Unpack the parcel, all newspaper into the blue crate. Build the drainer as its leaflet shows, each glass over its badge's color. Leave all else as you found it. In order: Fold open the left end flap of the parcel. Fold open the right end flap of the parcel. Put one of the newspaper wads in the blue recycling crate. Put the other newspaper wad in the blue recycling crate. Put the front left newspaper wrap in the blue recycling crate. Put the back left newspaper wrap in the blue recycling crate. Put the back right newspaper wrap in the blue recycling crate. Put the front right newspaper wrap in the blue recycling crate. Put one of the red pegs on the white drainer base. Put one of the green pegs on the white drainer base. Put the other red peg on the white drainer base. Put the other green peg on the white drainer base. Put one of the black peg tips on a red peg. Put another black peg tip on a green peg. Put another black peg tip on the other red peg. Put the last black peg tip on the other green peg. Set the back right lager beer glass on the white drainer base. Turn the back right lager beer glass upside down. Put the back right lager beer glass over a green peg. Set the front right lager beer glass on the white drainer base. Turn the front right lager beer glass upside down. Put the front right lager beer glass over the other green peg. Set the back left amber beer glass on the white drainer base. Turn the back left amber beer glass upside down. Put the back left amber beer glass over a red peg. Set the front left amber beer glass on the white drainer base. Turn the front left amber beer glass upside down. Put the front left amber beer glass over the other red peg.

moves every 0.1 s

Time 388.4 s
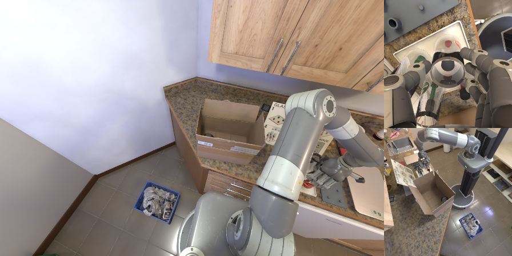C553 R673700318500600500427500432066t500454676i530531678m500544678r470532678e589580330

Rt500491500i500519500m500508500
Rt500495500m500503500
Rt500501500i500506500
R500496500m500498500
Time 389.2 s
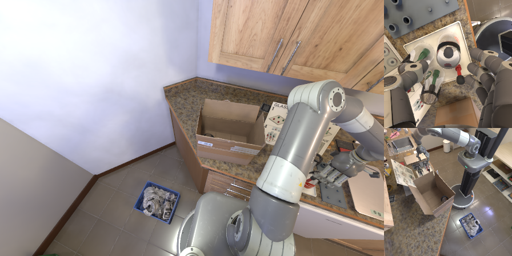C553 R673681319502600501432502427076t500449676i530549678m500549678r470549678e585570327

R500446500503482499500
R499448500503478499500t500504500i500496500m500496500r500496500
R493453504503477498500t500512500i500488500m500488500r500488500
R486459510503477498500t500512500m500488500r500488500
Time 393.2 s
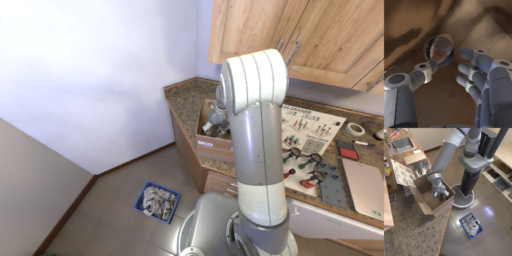C553 R533677378491600496591509540040t500468676i530531678m500531678r470530678e527542309

R503513502
R505526504t500504500i500495500m500496500r500496500
R506530504t500505500m500495500r500495500
R505527503t500505500i500494500r500495500
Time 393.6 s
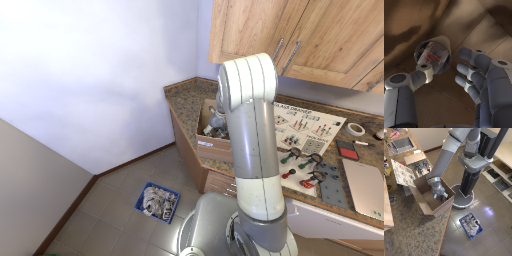C553 R535688379491600496591509540033t500471676i530527678m500527678r470527678e527546314

R503524501t500505500i500496500m500495500r500495500
R500522500t500504499m500498500r500498500
R500521500t500502500m500497500r500498500
R500519500t500504499i500497499r500498499
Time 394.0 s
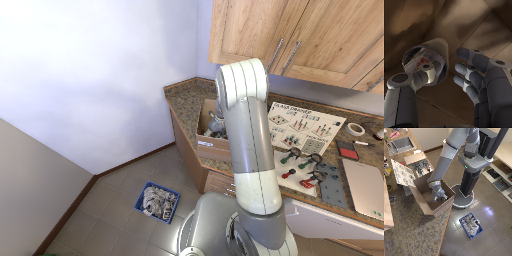C553 R535698380492600496591509540026t500475676i530524678m500524678r470524678e528552320

R500511499t500499500i500499500m500501500r500499500
Rt500500501m500499500
R500500499t500499500
R500500500t500503500i500496500m500496500r500497500
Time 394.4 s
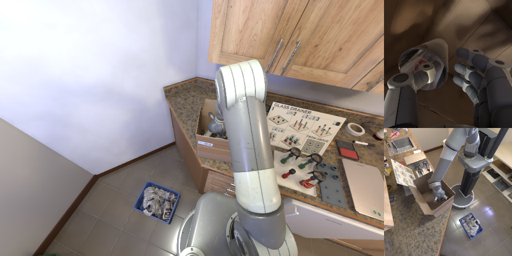C553 R535700380491600496591509540025t500475676i530523678m500523678r470523678e528553322

Rt500505500i500495500m500495500r500495500
Ri500495500
Rt500505500i500495500m500495500r500495500
Rt500505500i500495500m500495500r500495500
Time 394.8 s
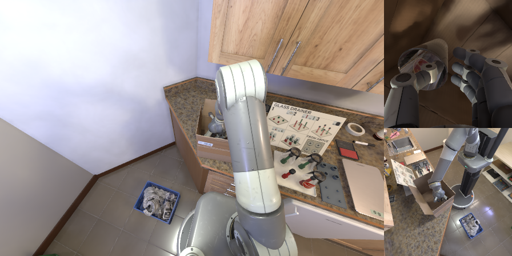C553 R535700380491600496591509540014t500480676i530517678m500517678r470517678e528554322

Rt500505500i500495500m500495500r500495500
Rt500505500i500495500m500495500r500495500
Rt500505500i500495500m500495500r500495500
Rt500505500i500495500m500495500r500495500
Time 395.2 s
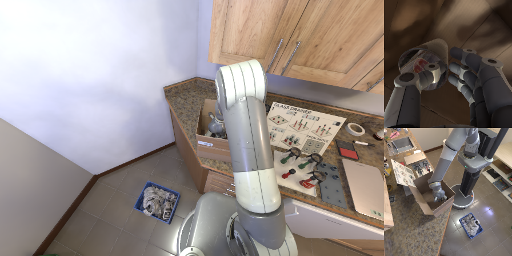C553 R535700380491600496591509540003t500485676i530511678m500512678r470512678e528554322

Rt500499500i500495500m500495500r500495500
Rt500501500i500499500m500499500r500499500
Rt500508496i500497498m500497498r500497498
Rt500516493i500494497m500495497r500495497
Rt500519491i500492496m500492496r500493496
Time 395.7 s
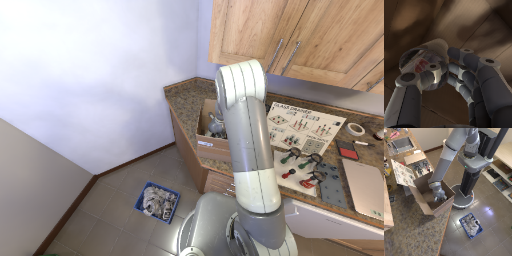C553 R535700379491600496591509540000t500488675i530506677m500510678r470507677e528554322

Rt500516492m500490496
R501497500t500514493i500495498m500487495r500496499
R500486500
R500472500
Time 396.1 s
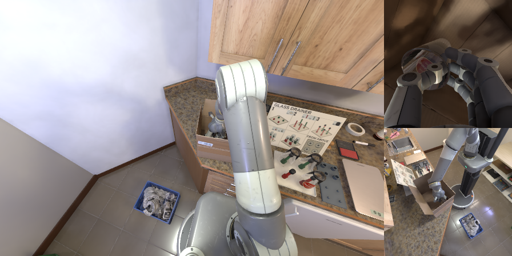C553 R535698379492600496591509540000t500490674i530502675m500511678r470504675e528552320

R501461500500500501500t500514493m500486494
R502455500499500502500
R504451501498499504500
R504447502497499505500
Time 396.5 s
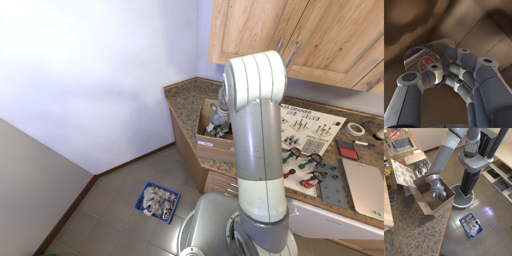C553 R536679380489599496591512540000t500490675i530502675m500511678r470503676e530543311

R504445502497500505500
R504445502498500504500
R505445502497500504500
R504444502497500505500t500515493r500496498
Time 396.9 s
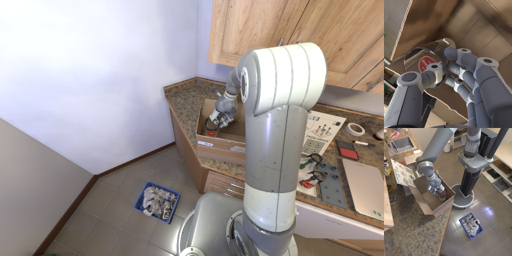C553 R537655380483598493590518540000t500490675i530502675m500511678r470503676e535536302

R504445502497500505500e507492487
R505446502497500505500e506494490
R506448501497500505500
R510452498497500505500
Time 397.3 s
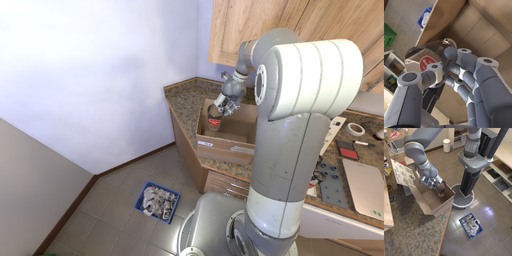C553 R539631381477597490589525539000t500490675i530502675m500511678r470503675e539532296

R519463492498500504500
R528474486
R537486480
R543494475499500501500
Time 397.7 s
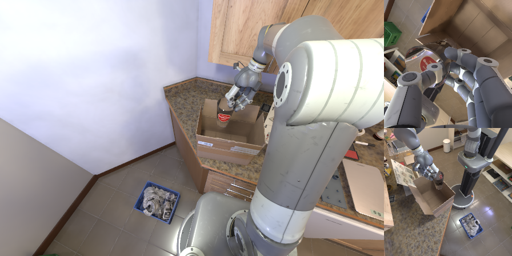C553 R551620375474596489588528539000t500490675i530502675m500511678r470503675e544529290

R546498473
R547499473
R547499472
R547499472
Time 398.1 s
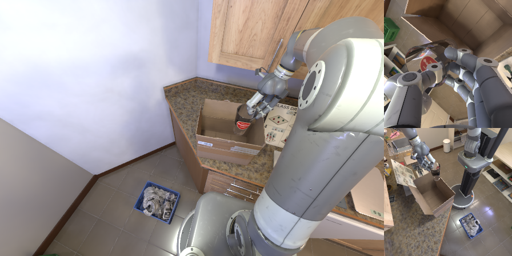C553 R572619363473596489588529538000t500490675i530502675m500511678r470503675e549527285

R547499473
R547499473
R547499472
R547499472
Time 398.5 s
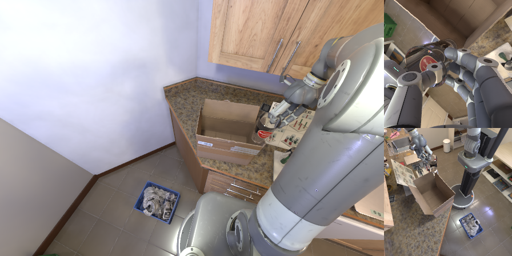C553 R593619351473596489588529538000t500490675i530502675m500511678r470503675e554526282

R547499472
R546499473499501500500
R545501474
R542505475e513506512
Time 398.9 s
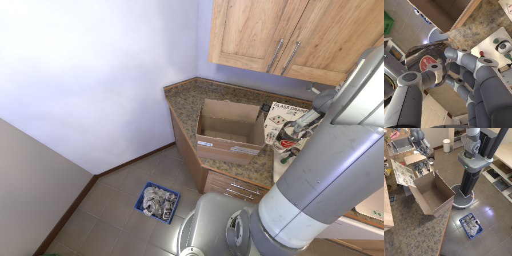C553 R613619339473596489588530537000t500490675i530502675m500511678r470503675e560528284

R533514480
R523525487
R513538493
R505547497
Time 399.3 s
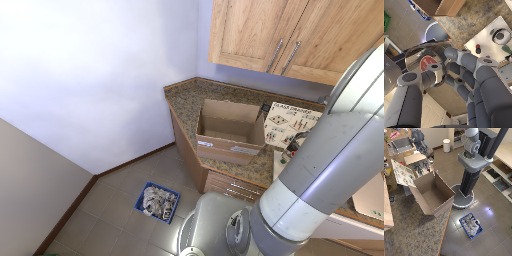C553 R624631332472595489588530537000t500490675i530502675m500511678r470503675e565531291

R501551499
R499553500
R499553501
R499553500
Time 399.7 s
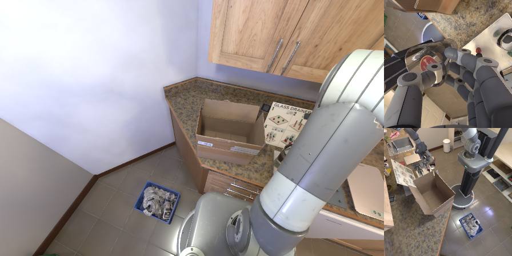C553 R625655332472595488588530537000t500490675i530502675m500511678r470503675e570537300

R499553500
R499553500e512522525
R499553501
R499553501
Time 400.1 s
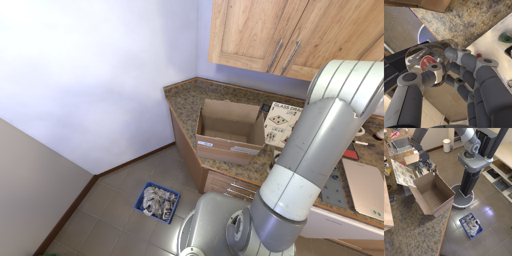C553 R625679332472595488588530537000t500490675i530502675m500512678r470503675e576547311

R500549500
R499543500
R499531500
R499520501
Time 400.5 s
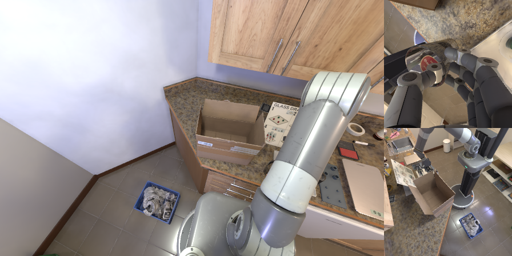C553 R625698332472595488588530537000t500490675i530502675m500512678r470503675e582558319

R499509500
R499502500t500514493m500485494r500496498
hold
hold
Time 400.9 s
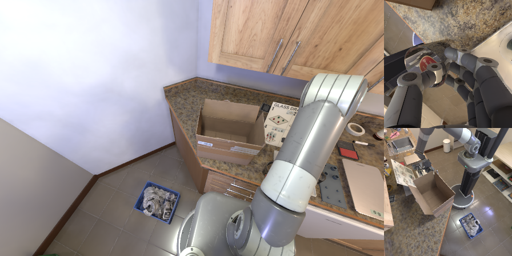C553 R625700332473596489588529537000t500490675i530502675m500511678r470503675e583559319

R500500500t500507497i500498499m500492497r500498499
Rt500501500i500499500m500499500r500501500
Rt500498500i500502500m500501500r500502500
Rt500497500i500503500m500503500r500503500
Rt500496499i500504500m500504500r500504500
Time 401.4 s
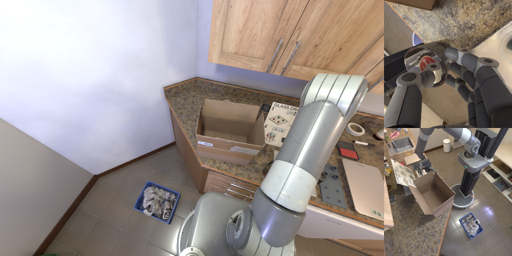C553 R625700332473596489588530537002t500487676i530504676m500513678r470504675e583559319

Rt500492500i500511501m500508500r500510501
Rt500484500i500516501m500516500r500517502
Ri500517502m500512500r500518503
Ri500515502r500514502
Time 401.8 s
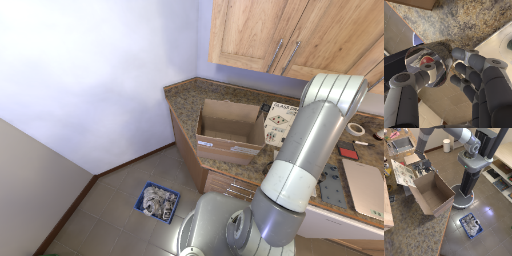C553 R625700332473595489588530537027t500475676i530518677m500526678r470519677e583559319

Rt500494500r500509501
Ri500506501
hold
R497492499502500495500
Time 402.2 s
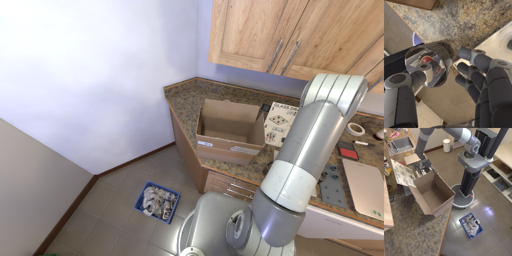C553 R625700332473595489588530537035t500470676i530527678m500528678r470528678e583559319

R494477498506500486500
R490468496510500480500t500496500i500505500m500504500r500504500
R486473493512500486500t500487500i500513500m500512500r500513500
R487483492514501495500t500480500i500520500m500520500r500520500
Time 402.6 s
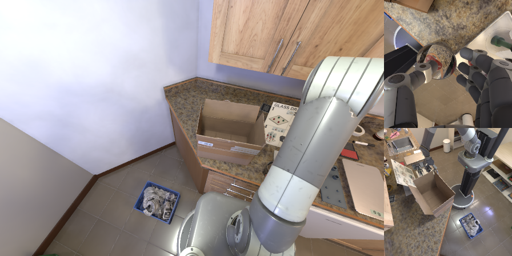C553 R622690331494600502592505539042t500466676i530532678m500532678r470532678e572542308

R489494492515501501500t500474500i500523500m500523500r500523500e510480464
R489501492515500505500t500472500i500527500m500527500r500527500e519490472
R490508494516499507500e529501482
R496514496517500508500i500512499e537509489
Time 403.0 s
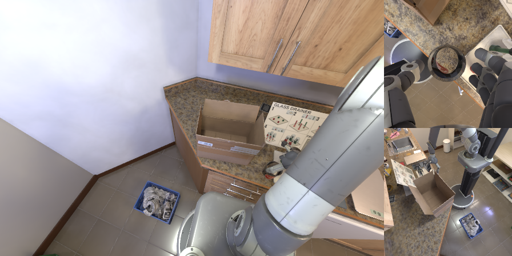C553 R616689328489596525592500540100t500438676i530561679m500561679r470561679e578537295

R500518496517500508500e543515491
R501519496518500508500
R500521496520500508500e554529491
R502523497521500509500e559538490
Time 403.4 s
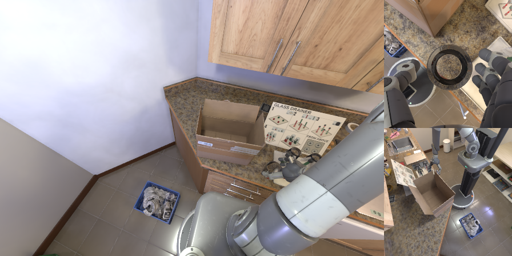C553 R615698327479585549592500540109t500433676i530565678m500565678r470565678e598546291

R503523498522501509500e563546482
R503521498524501510500e563552472
R502519497526501511500e562560464
R501518497526501511500t500509500i500491500m500493500r500492500
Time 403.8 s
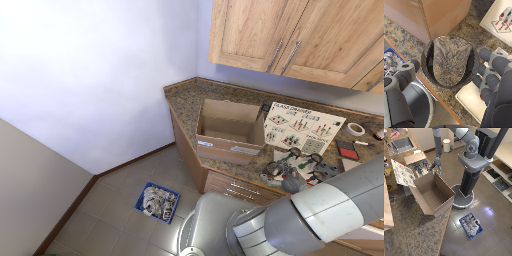C553 R616706327468560574592500540109t500433676i530566678m500565678r470565678e624567281

R502517498525501510500i500489500m500490500r500489500
R501517498524501510500t500507500i500495500r500495500
R500518498523500510500t500501500i500495500m500496500r500495500
R500518498523500509500m500498500
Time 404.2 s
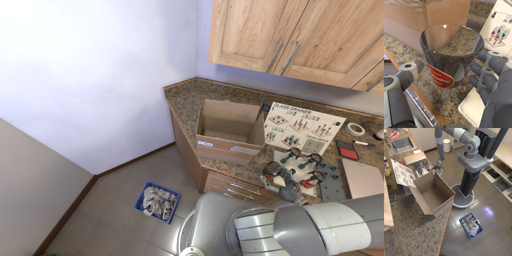C553 R616713326462525589592500540093t500440676i530557678m500556678r470557678e641597263

R501518499522501509500t500501500e512574465
R500514499516501507500t500503500i500495500m500496500r500495500e505557482
R499508500508501504500t500505500i500495500m500496500r500495500
Rt500505500i500495500m500496500r500495500
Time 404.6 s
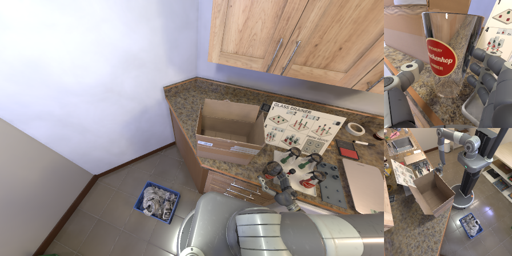C553 R616718326461500592592499539088t500441676i530552678m500553678r470552678e643620254

R500499500t500504500i500495500m500495500r500495500
Rt500505500i500495500m500495500r500495500
Rt500505500i500495500m500495500r500495500
Rt500505500i500501500m500495500r500495500
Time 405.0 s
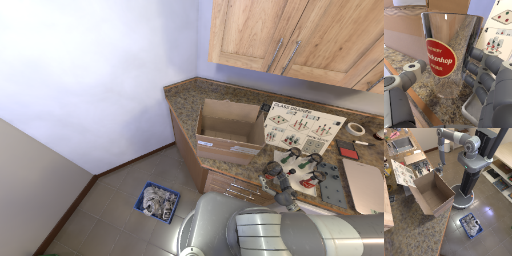C553 R616718326461499592592499539078t500446676i530548678m500548678r470547678e644620253

Rt500505500i500501500m500495500r500495500
Rt500505500m500495500r500495500
Rt500505500m500500499r500495500
Rt500505500r500495500
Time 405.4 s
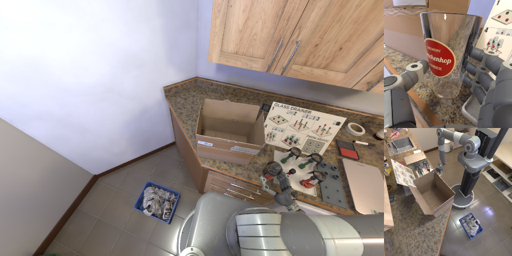C553 R616718326461500592592499539069t500452676i530549678m500545678r470541678e644620253

Rt500505500m500501500r500499500
Rt500505500
Rt500503499i500498500m500498500r500498499
Rt500508499i500495500m500495500r500494499
Rt500513498i500492500m500492499r500490499
Rt500514497i500493499m500492499r500490498
Rt500515497i500492499m500491499r500489498
Rt500516497
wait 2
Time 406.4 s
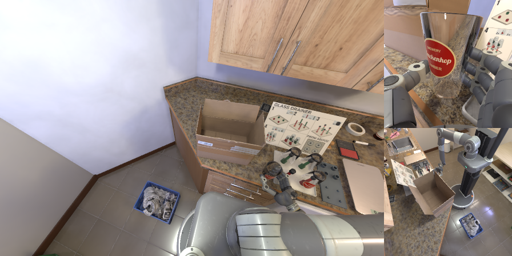C553 R616718326461500592592499539064t500456676i530546678m500543678r470540678e644620253

R500486500494500513500
R500473500489500527500
R499475501486500536500
R499483500483499542500
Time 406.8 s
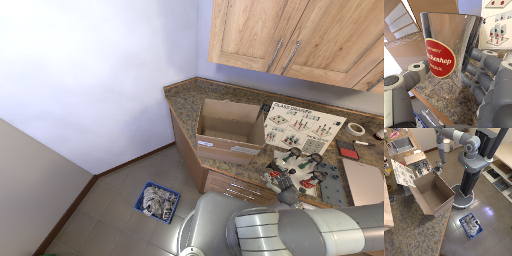C553 R616709326462500592582545534064t500456676i530546678m500543678r470540678e643611260

R500488501482499544500e495489533
R500491501483500544500e495496531
R499494501483501544500e494500530
R500495500483500544500e494502527
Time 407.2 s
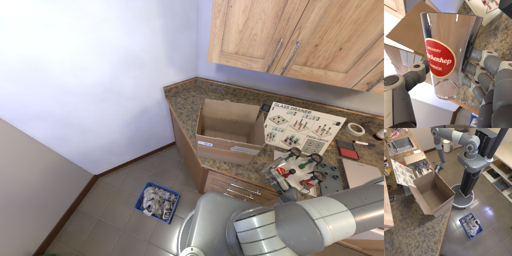C553 R616706326462500592532594514064t500456676i530546678m500543678r470540678e641608274

R500496500482500544500
R500498500482500544500
R499499501483500544500
R499499501483500543500
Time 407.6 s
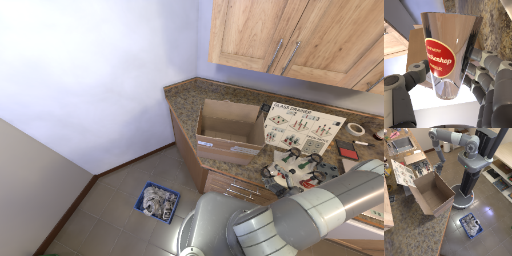C553 R616705326462500592466593486064t500456676i530547678m500543678r470540678e637610286

R500500500482500543500
R500501500482500544500
R499502501482501544500e489514524
R499504501483501543500
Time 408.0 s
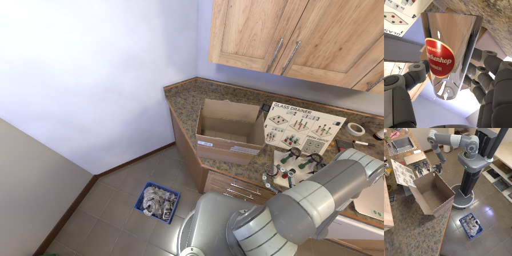C553 R616706326462500592417543466064t500456676i530546678m500543678r470540678e632613297

R499506500485500538500e496512508
R500507500488500531500e502506497
R501510499493500519500e504507495
R500512500497500508500e502510496
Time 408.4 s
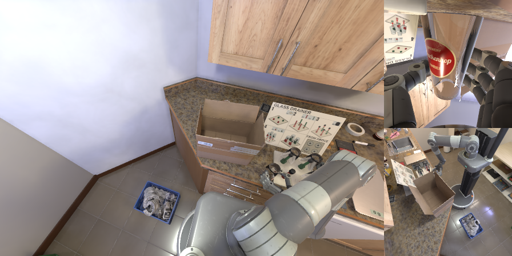C553 R616710326462500592408502462064t500456676i530546678m500543678r470540678e632618298

R499508500e502508499
hold
R500499499499500500500
hold
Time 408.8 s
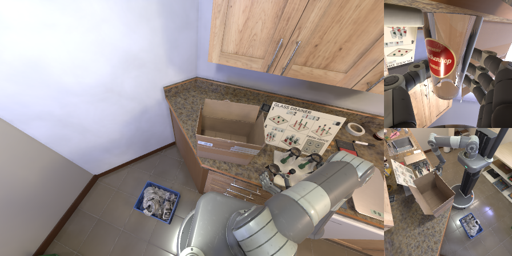C553 R616711326462500592408500462064t500456676i530546678m500543678r470540678e632620298

hold
R500500500t500511498i500494499m500494499r500492499
Rt500504500i500498500m500498500r500497500
Rt500499500i500501500m500501500r500501500
Rt500498500i500502500m500502500r500502500
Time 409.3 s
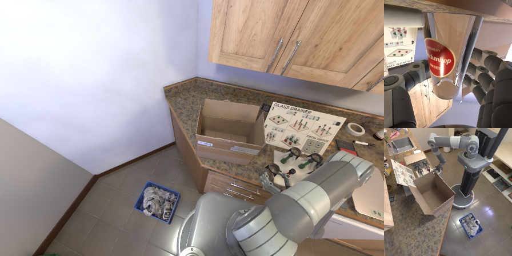C553 R616711326462500592408501462067t500454676i530547678m500544678r470541678e632620298

Rt500497500i500504500m500504500r500504500
Rt500496500i500505500m500505500r500504500
R499500500t500488500i500511500m500511500r500513500
Rt500490500i500507500m500509500
Ri500503500m500506500
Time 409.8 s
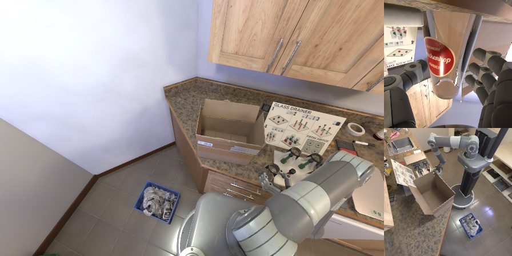C553 R616711326462500592408501462084t500446676i530556678m500554678r470552678e632620298

hold
R500499500498500499500
R500493500487500495500e486473523
R499486501476500490500e468450544
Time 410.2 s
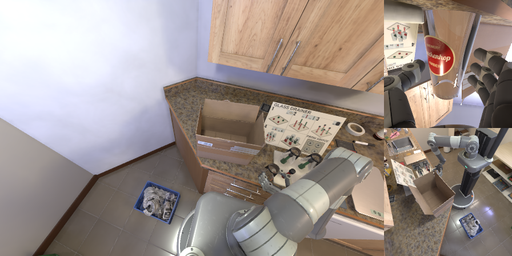C553 R616711326462509592408500462089t500443676i530556678m500555678r470555678e629615303

R499484502472500488500e452443555
R498485503472500488500e443447552
R499487503472500488500e438450543
R499489502473500489500e434454536
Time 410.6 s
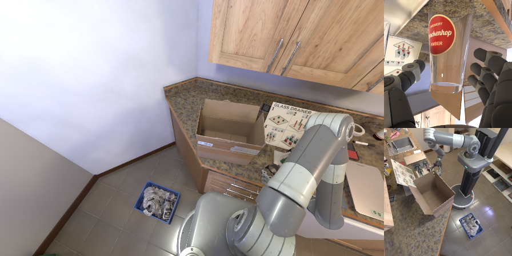C553 R616705326468552579408501461089t500443676i530556678m500555678r470555678e606592324

R499490503473500489500e430456529
R498491504473500489500e426461523
R498493504474500489500t500502500i500498500m500499500r500498500e426466517
R498495504473500489500t500505500i500495500m500495500r500495500e427471510
